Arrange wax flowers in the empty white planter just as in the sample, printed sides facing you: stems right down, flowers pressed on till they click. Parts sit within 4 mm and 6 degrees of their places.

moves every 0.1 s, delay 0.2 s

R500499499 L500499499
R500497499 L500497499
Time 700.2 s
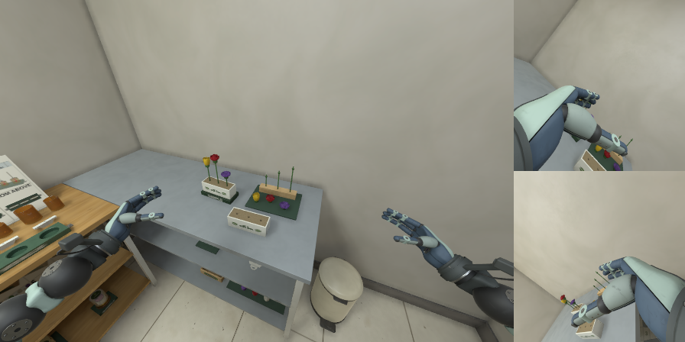C532 R588588328410484540540503592081t513490603i518589604m503590605r489590602e621552241 L433577335587490549550514414081t513510603i518411604m503411605r489410602e380608228

R500492499e500493500 L500492499e500493500
R500485499e501486500 L500485498e500485500
R500478498e500480500 L499479498e500479500
R500474498e498475500 L499474498e499476502
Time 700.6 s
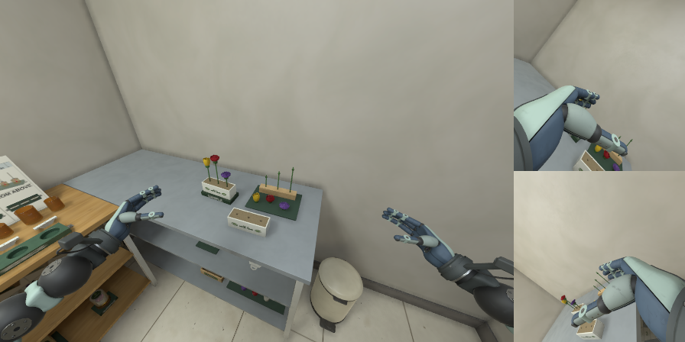C532 R589587328410484540540503592081t513490603i518589604m503590605r489590602e621553241 L433576335587490549550514414081t513510603i518411604m503411605r489410602e379609228

R499474499e498475500 L500474499e499476502
R499477499e500478500 L500477499e500478502
R500479499e501481500 L500480499e500479500
R500478499e500479500 L500478499e500478501
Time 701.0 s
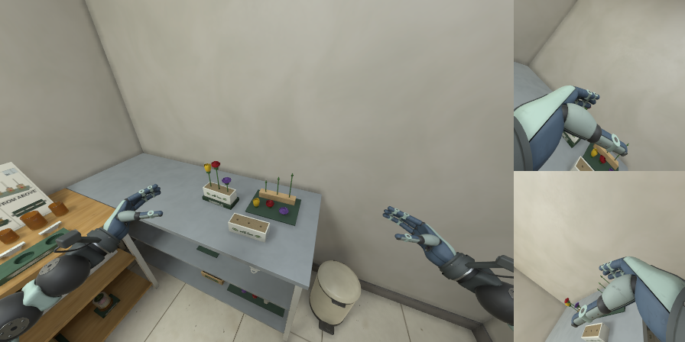C532 R589586328410485540540503592081t513490603i518589604m503590605r489590602e620552241 L433575335587490549550514414081t513510603i518411604m503411605r489410602e379609229

R500478499e500479501 L500478499e500478501
R500478499e500479501 L499478499e500478500
R500478499e500479500 L499478499e500478500
R499478498e500479500 L500478498e500478500
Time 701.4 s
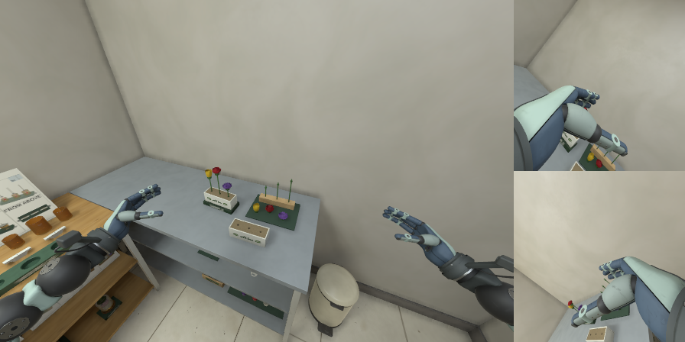C532 R589586328410484540540503592081t513490603i518589604m503590605r489590602e620552241 L433575335587490549550514414081t513510603i518411604m503411605r489410602e379609229

R499480498e501480500 L500479498e500479500
R500484499e502484501 L500484499e501481499
R500491499e502492501 L500491499e501488499
hold
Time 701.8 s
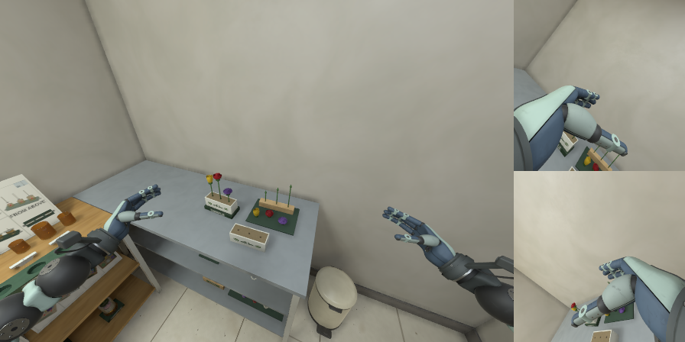C532 R588586328410484540540503592081t513490603i518589604m503590605r489590602e620552241 L433575335587490549550514414081t513510603i518411604m503411605r489410602e379609229

hold
hold
hold
hold
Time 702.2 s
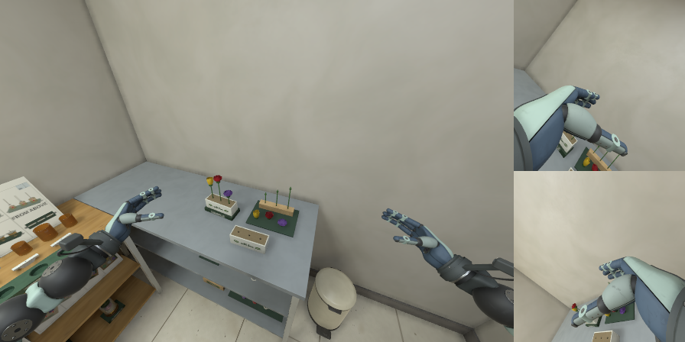C532 R588588328410484540540503592081t513490603i518589604m503590605r489590602e621552241 L433577335587490549550514414081t513510603i518411604m503411605r489410602e379608228

B501499503
B503496511
B505492522
B508489533
B511485544
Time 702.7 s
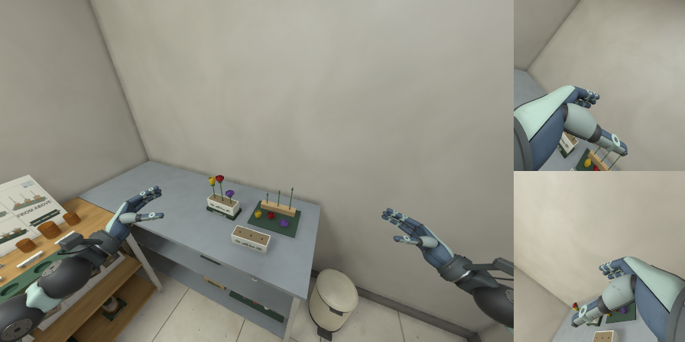C532 R589587328410484540540503592081t513490603i518589604m503590605r489590602e621552241 L434577335587490549550514414081t513510603i518411604m503411605r489410602e380608229

B514482553
B516480562
B518478568
B519476574
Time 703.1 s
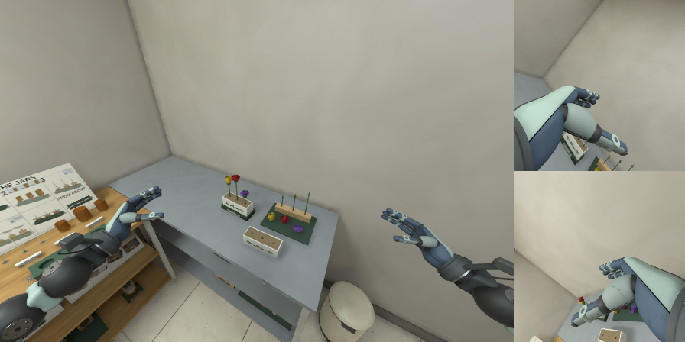C532 R589588328410484540540503592081t513490603i518589604m503590605r489590602e620552238 L434577335587490549550514414081t513510603i518411604m503411605r489410602e379608231

L499500499 B520475578
B521474580
B521474581
B521474581
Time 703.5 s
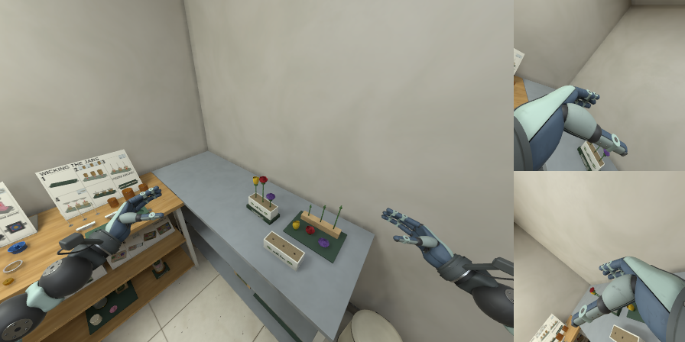C532 R588588328410484540540503592081t513490603i518589604m503590605r489590602e620552237 L433577335587490549550514414081t513510603i518411604m503411605r489410602e378608231

B520475577
B519476572
B517478566
B516480560
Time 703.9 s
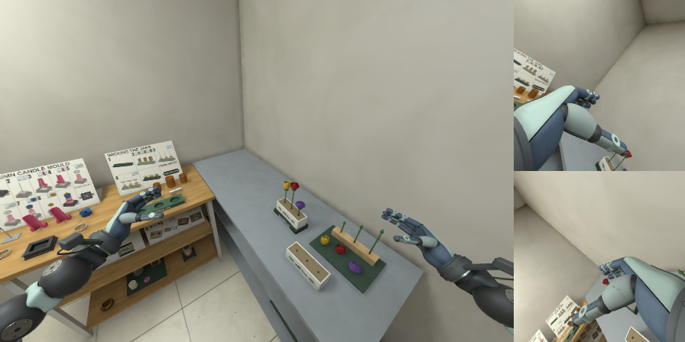C532 R588588328410484540540504592081t513490603i518589604m503590605r489590602e620552237 L433577335587490549550514414081t513510603i518411604m503411605r489410602e378608231

B513483551
B511486542
B508490531
B505494520
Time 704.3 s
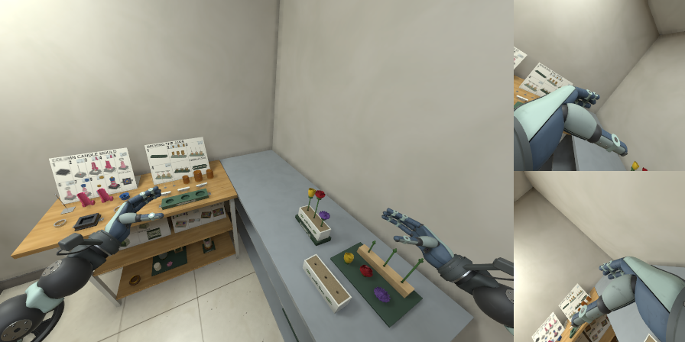C532 R588588328410484540540504592081t513490603i518589604m503590605r489590602e620552239 L433577335587490549550514414081t513510603i518411604m503411605r489410602e379608229

B502497508
hold
hold
hold
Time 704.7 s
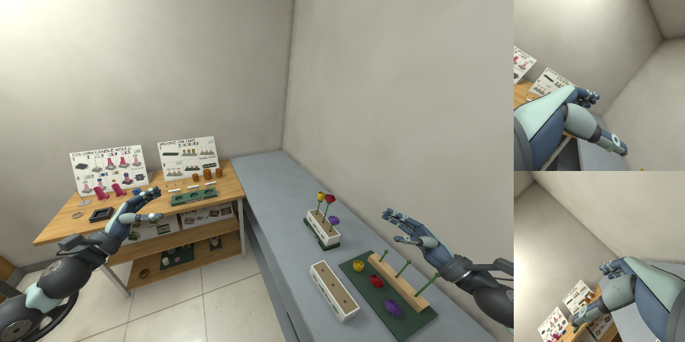C532 R588588327410484540540503592081t513490603i518589604m503590605r489590602e621552241 L433577335587490549550514414081t513510603i518411604m503411605r489410602e379608228

hold
hold
Rr500499500
Ri501500500r500485501
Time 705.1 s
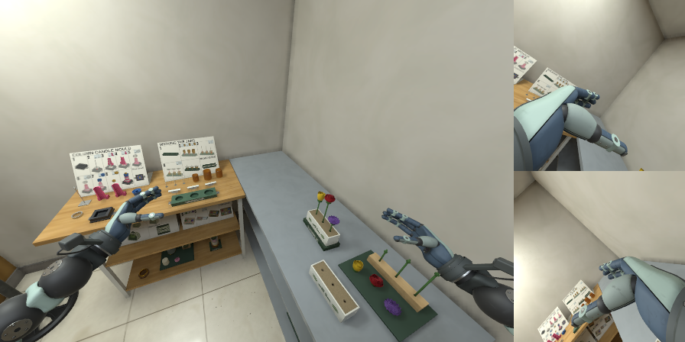C532 R588588328410484540540503592081t513490603i518589604m503590605r489590602e621552241 L433577335587490549550514414081t513510603i518411604m503411605r489410602e380608228

Ri502500500m501500500r501459492
Rm502500500r502447467
Rr502462457
Rr502484465
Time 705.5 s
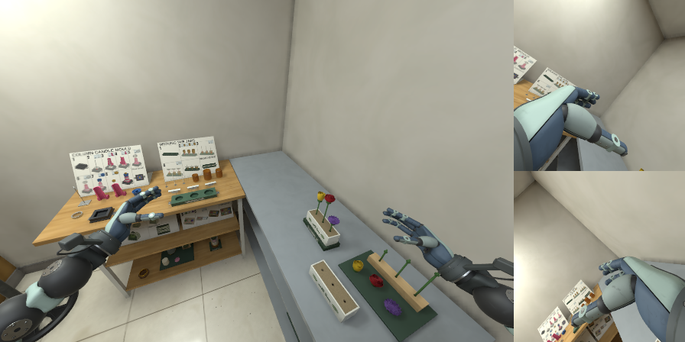C532 R588588328410484540540503592081t513490603i519589604m504590605r490561600e621552241 L433577335587490549550514414081t513510603i518411604m503411605r489410602e380608228

hold
Rr500499494
R501500499t500501500i500496501m500499500r500500496
R509509504498500497500t500504501i500493501m500495500
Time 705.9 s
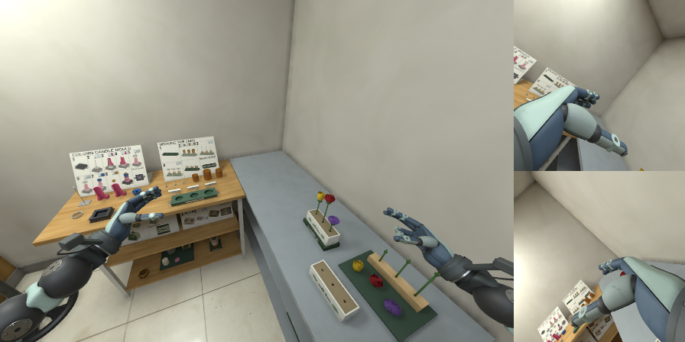C532 R588588328410484540540503592081t513489603i520589604m505590605r492533559e621552241 L433577335587490549550514414081t513510603i518411604m503411605r489410602e380608228

R519520511496501493500t500508501i500490501m500492500
R527528516492502486500t500510501i500489500m500490500
R533533520487502478500t500511500i500489500m500489500
R532532520484503473500t500511500i500489500m500489500
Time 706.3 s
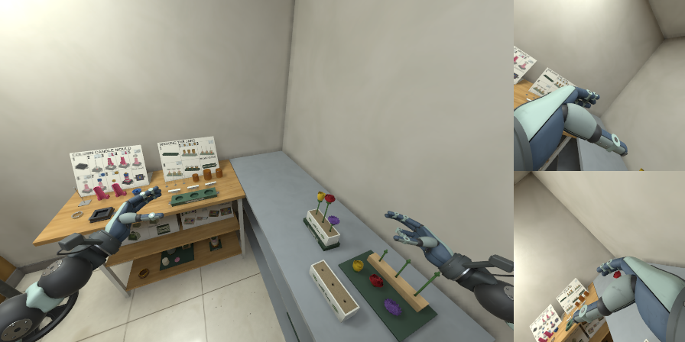C532 R594594331409493541541504591074t513495604i520580606m505584605r492534556e622554243 L433577335587490549550514414081t513510603i518411604m503411605r489410602e380608228

R529529519483503472500t500511500i500494500m500489500
R526527517483503472500t500506500i500496500m500493500
R526526517483503472500t500505500i500496500m500495500
R525526517484503472500t500504500m500496500
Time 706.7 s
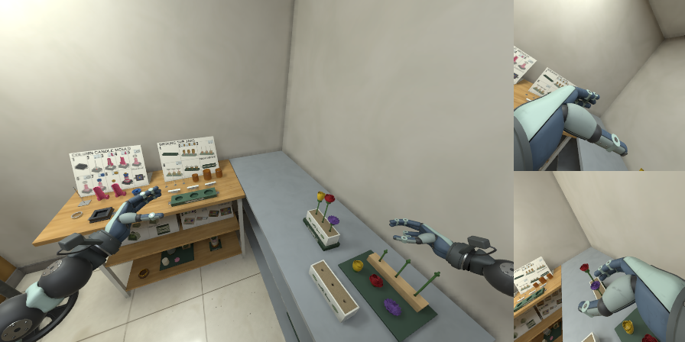C532 R607608340416536541546507588049t513508605i520569605m505570605r492534556e616549251 L433577335587490549550514414081t513510603i518411604m503411605r489410602e379608228

R525526517484503472500t500508499i500496499m500496499r500500499
R524528516484504472500t499500500i500499500m500499500r499500500
R524529516483504471500t500501500m500499500
R524532517483503471500
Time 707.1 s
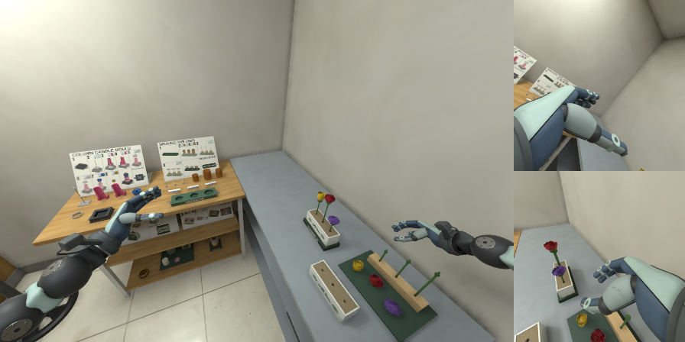C532 R618621348441575531553507584038t513514604i520564605m505565605r492534555e606543265 L433577335587490549550514414081t513510603i518411604m503411605r489410602e379608228

R524534517483503472500
R524540516484504473500r501500500
R522543515486503475500
R516539510490502483500
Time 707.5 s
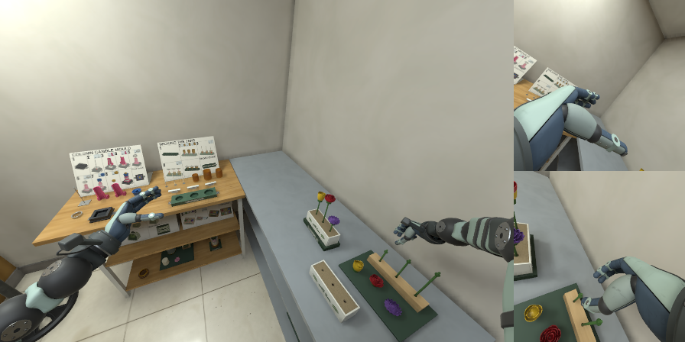C532 R630636355479597511559504581039t513514604i520565606m505565605r491534556e592548282 L433577335587490549550514414081t513510603i518411604m503411605r489410602e380608228

R509531505495501491500
R504517500499501496500
hold
hold
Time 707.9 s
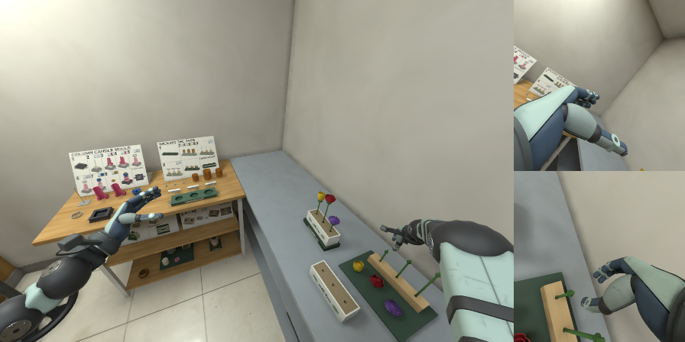C532 R635652359500600500561500579039t513514604i520565606m505565605r492534556e585563292 L433577335587490549550514414081t513510603i518411604m503411605r489410602e380608227

hold
hold
R501500499
R498503498t500503500i500497500m500497500
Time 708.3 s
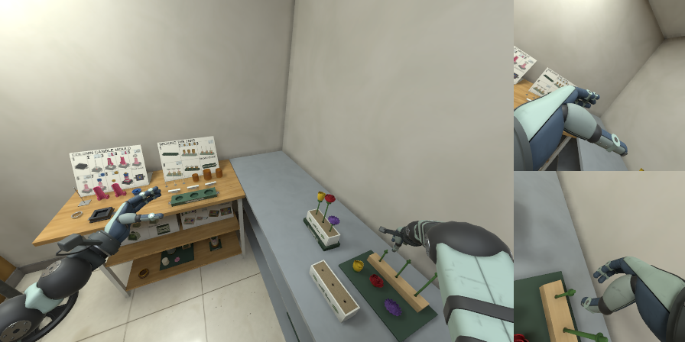C532 R635652360500600500562499579039t513514604i520565606m505565605r492534556e585565293 L433577335587490549550514414081t513510603i518411604m503411605r489410602e380608228

R492510497t500505500i500495500m500495500
R488516497i500495500
R489521497t500504500i500495500m500495500
R493523498t500504500i500494500m500495500
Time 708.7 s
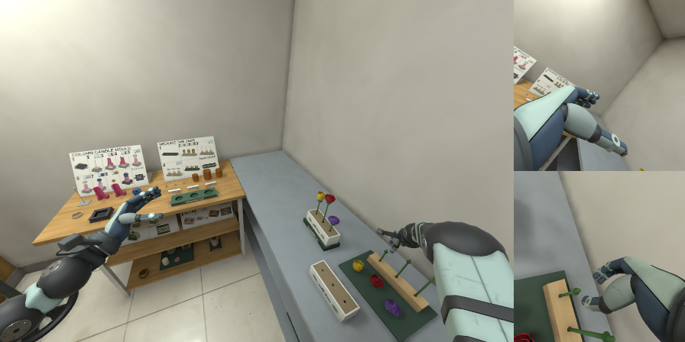C532 R633655359500600500562500579032t513517604i520561606m505561605r492534556e584565293 L433577335587490549550514414081t513510603i518411604m503411605r489410602e380608228

R497523499t500504500i500494500m500495500
R501517499t500504500i500494500m500495500
R501509498t500504500i500494500m500495500
Rt500504500i500494500m500495500
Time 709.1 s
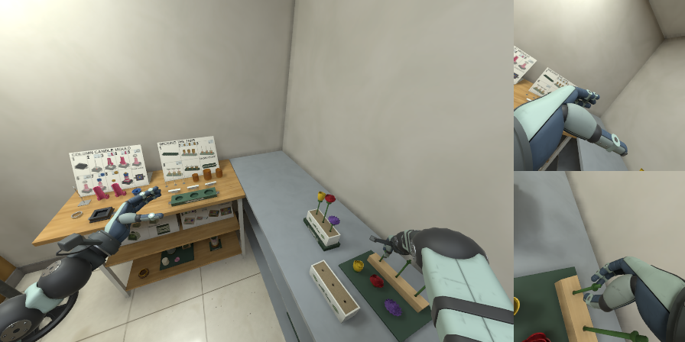C532 R631665359500600500561500579022t513521604i520555606m505556605r492534556e583571295 L433577335587490549550514414081t513510603i518411604m503411605r489410602e380608227

Rt500504500i500495500m500495500
Rt500504500m500495500
Rt500505500
Rt500505500
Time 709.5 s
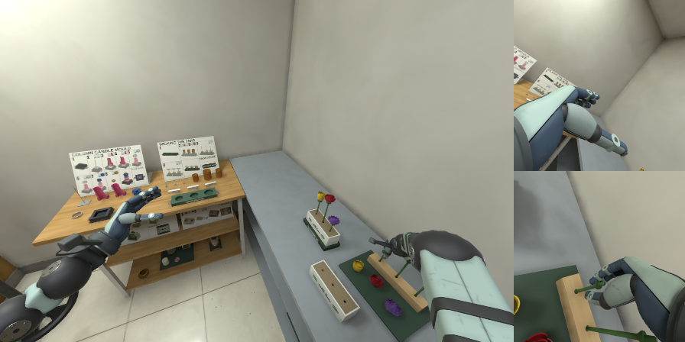C532 R631666359500600500562500579011t513526605i520548606m505550605r492534556e583573295 L433577335587490549550514414081t513510603i518411604m503411605r489410602e380608228

Rt500502499i500499499
Rt500502499i500498499m500499499r500500499
Rt499501500i501500500m501500500r499500500
Rt500502500i500499500m500499500
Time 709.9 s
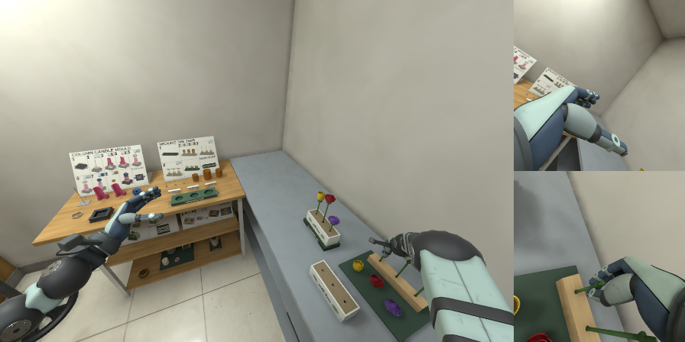C532 R631666359500600500562500579004t513530604i520547605m505547605r492534556e583573295 L433577335587490549550514414081t513510603i518411604m503411605r489410602e380608227

Rr500500499
Rr500500498
Rt500502500m500499500
R500499498
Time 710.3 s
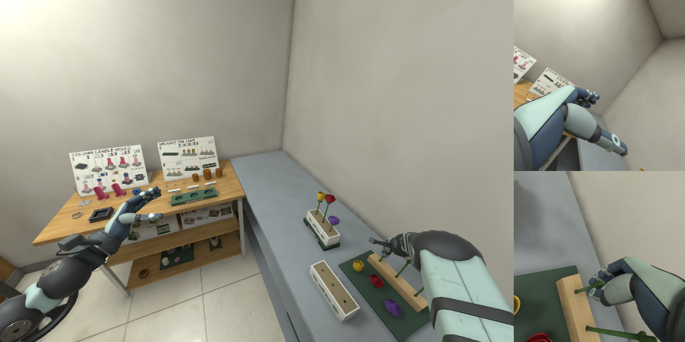C532 R631666359500600500562500579003t513531604i520546605m505546605r491534555e583573295 L433577335587490549550514414081t513510603i518411604m503411605r489410602e380608228

Ri500498500r500501499
Rm500499500
R500499499
R500498499
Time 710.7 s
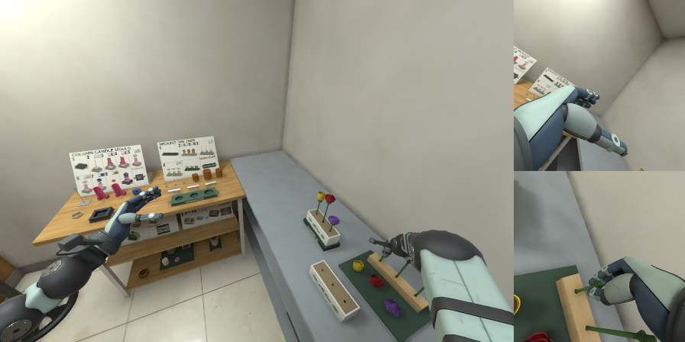C532 R631666358500600500562500579002t512532604i520546606m505545605r491534553e583573295 L433577335587490549550514414081t513510603i518411604m503411605r489410602e380608228

R500491499r500499501
R500482499t501501500
R498472498
R497465497
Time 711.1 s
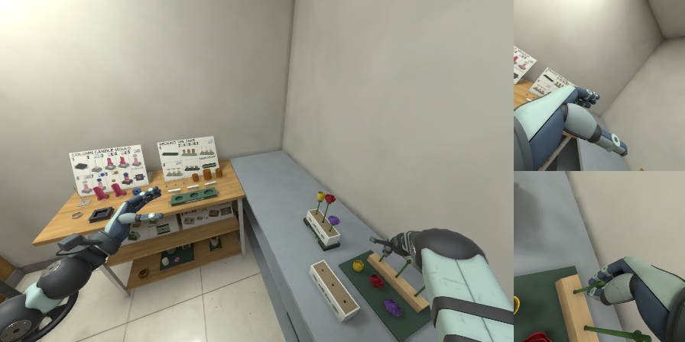C532 R631664359500600500561500579001t512532604i520546606m505545605r491534553e583572295 L433577335587490549550514414081t513510603i518411604m503411605r489410602e380608227

R492467493r500500501
R486474489499499501500
R477481483499496501500e482473497
R468486477500493500500
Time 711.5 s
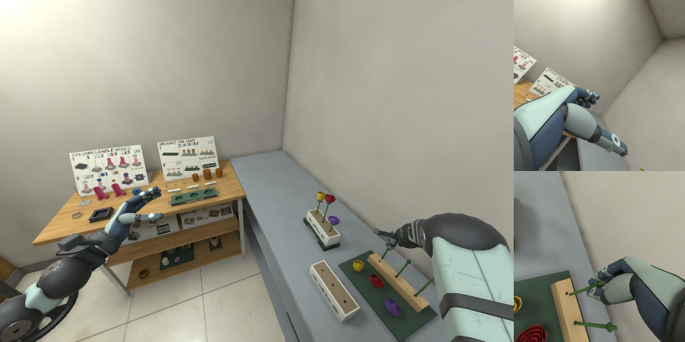C532 R628651357500600501561499579001t513531605i520546606m505545605r491534554e581560293 L433577335587490549550514414081t513510603i518411604m503411605r489410602e380608228

R460489472500490500500
R456491468500488501500
R453494466500487501500
R452496465500487500500
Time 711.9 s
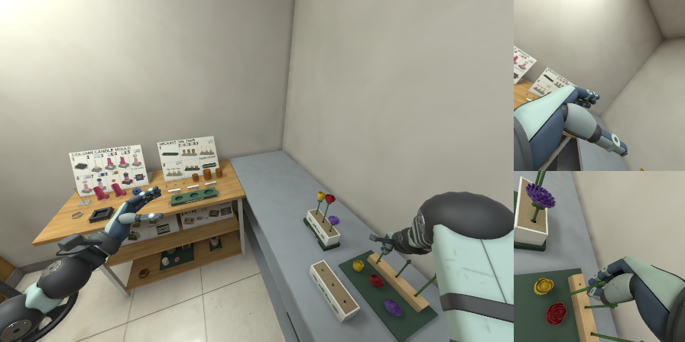C532 R615645347501600500552500585001t513532605i520546606m505545605r491534554e572547291 L433577335587490549550514414081t513510603i518411604m503411605r489410602e380608227

R453497466500488500500
R455499467500488501500
R460500470499490501500
R466500474499492501500
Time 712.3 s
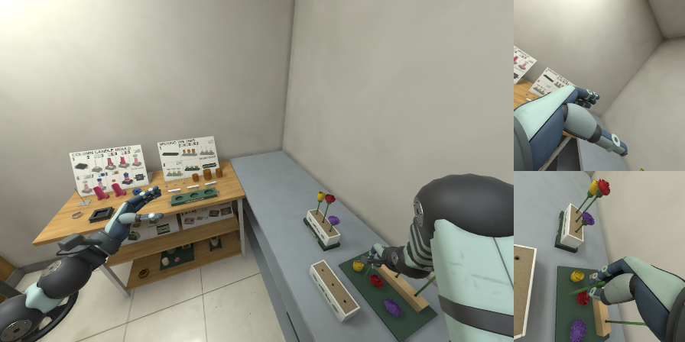C532 R595643332501600501536499593001t513532605i520546606m505545605r491534554e562537286 L433577335587490549550514414081t513510603i518411604m503411605r489410602e380608228

R474501480
R483503486500498501500
R491507492
R495511495
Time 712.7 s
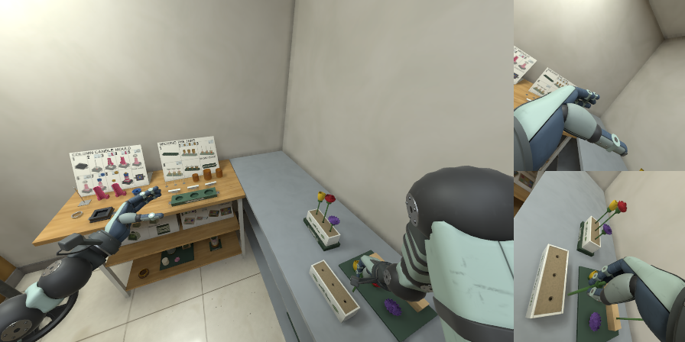C532 R582644322500600500527500596001t513532605i520546606m505545605r491534554e556533284 L433577335587490549550514414081t513510603i518411604m503411605r489410602e380608228

R499509497
hold
hold
hold
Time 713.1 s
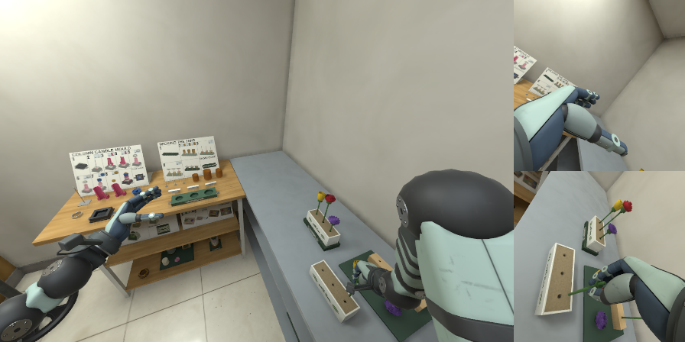C532 R580647320500600500526500596001t513532605i520546606m505545605r491534554e555535285 L434577335587490549550514414081t513510603i518411604m503411605r489410602e380608228

hold
hold
R502500499
hold
hold
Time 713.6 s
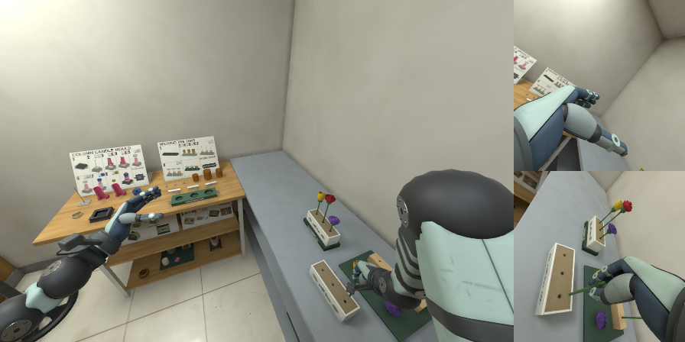C532 R580647321500600500526500596001t513532605i520546606m505545605r491534554e555535285 L433577335587490549550514414081t513510603i518411604m503411605r489410602e380608228

hold
R498505498
R496511497
R496514497
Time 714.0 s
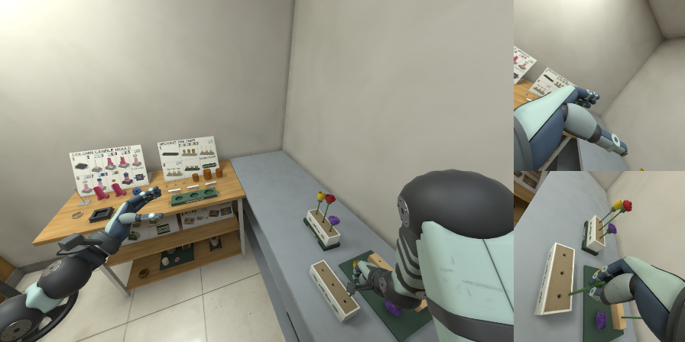C532 R580647320500600500527500596001t513532605i520546606m505545605r491534554e555535285 L433577335587490549550514414081t513510603i518411604m503411605r489410602e380608228

R497513498
R498513498
R499514498500500499500
R501514498
